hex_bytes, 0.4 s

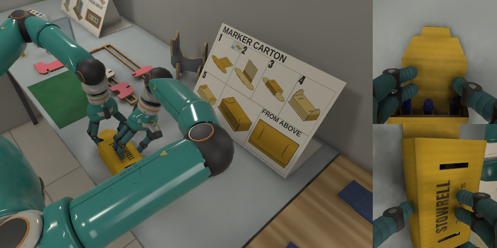R -168 666 559, -40 89 -22, -69 -45 -56, 48, tips 0 -33 145, 12 33 147, -12 31 146. L -244 691 632, 5 99 -10, 82 2 57, 40, tips 0 29 146, 12 -29 146, -12 -28 147. Base. Camera 712, -1 71 71, 100 1 0

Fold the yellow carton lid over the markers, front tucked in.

8057EF815800800800A338008178008007EC7F68007DE7F9800800800800800800B4280080080080080D7FD800800800800800800
